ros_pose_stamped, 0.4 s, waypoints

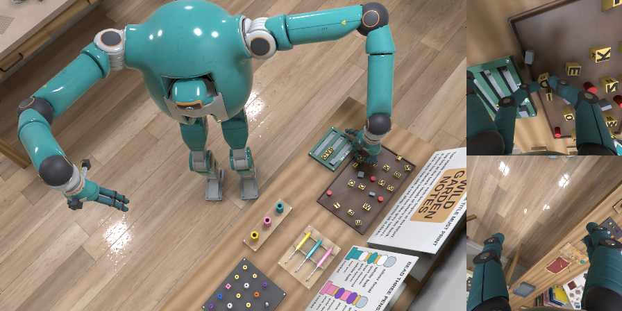R 529 -228 339, 0 0 -100, 0 100 0, 126, tips 0 -75 146, 12 74 147, -12 74 147. L 271 566 36, -3 -4 -100, 86 51 -5, 56, tips 0 15 145, 12 -103 128, -12 -13 148. Base. Camera 910 274 1361, -45 -11 -89, 0 99 -12
right_pose: {position: {x: 0.5291, y: -0.2280, z: 0.3390}, orientation: {x: 0.000, y: 1.000, z: 0.000, w: 0.001}}
right_gripper: {position: 0.1261}
right_thumb: {thumb_x: 0.0000, thumb_y: -0.0749, thumb_z: 0.1456}
right_index: {index_x: 0.0115, index_y: 0.0736, index_z: 0.1467}
right_middle: {middle_x: -0.0115, middle_y: 0.0736, middle_z: 0.1467}
left_pose: {position: {x: 0.2706, y: 0.5660, z: 0.0359}, orientation: {x: -0.495, y: -0.869, z: 0.026, w: 0.004}}
left_gripper: {position: 0.0561}
left_thumb: {thumb_x: 0.0000, thumb_y: 0.0150, thumb_z: 0.1452}
left_index: {index_x: 0.0115, index_y: -0.1035, index_z: 0.1279}
left_middle: {middle_x: -0.0115, middle_y: -0.0129, middle_z: 0.1477}
base: {forward: 0.0000, left: 0.0000, turn_left: 0.000}

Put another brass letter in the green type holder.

right_pose: {position: {x: 0.5290, y: -0.2281, z: 0.3391}, orientation: {x: 0.000, y: 1.000, z: 0.001, w: 0.001}}
left_pose: {position: {x: 0.2685, y: 0.5826, z: 0.0623}, orientation: {x: -0.555, y: -0.831, z: 0.027, w: 0.010}}
left_gripper: {position: 0.0414}
left_thumb: {thumb_x: 0.0000, thumb_y: 0.0084, thumb_z: 0.1430}
left_index: {index_x: 0.0115, index_y: -0.1030, index_z: 0.1284}
left_middle: {middle_x: -0.0115, middle_y: -0.0045, middle_z: 0.1446}
base: {forward: 0.0001, left: 0.0002, turn_left: 0.000}
